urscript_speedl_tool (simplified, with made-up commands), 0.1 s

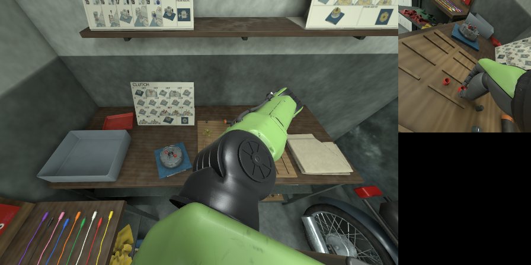R 203 708 485, 0 100 0, -100 0 -7, 3, tips 15 34 125, 15 61 126, 6 44 66, -10 42 59. Base. Head -66 52. Camera 752, 0 79 61, 100 0 0

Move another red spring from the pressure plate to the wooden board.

speedl(in_tool([0.000, 0.001, 0.014, 0.00, 0.00, 0.00]), a=5)
rq_move(255)
set_thumb([0.000, 0.000, 0.000])
set_index([0.000, 0.000, 0.000])
set_middle([0.000, 0.000, 0.000])
set_ring([0.000, 0.000, 0.000])
set_base([0.000, 0.000, 0.00])
set_head([0.00, 0.00])
